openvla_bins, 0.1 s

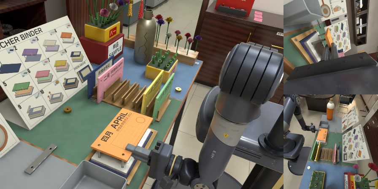R -35 164 707, -92 -28 28, 8 -82 -56, 7. Base. Camera 621, 11 -81 -58

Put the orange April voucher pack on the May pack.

128 129 129 128 128 128 0 128 128 128
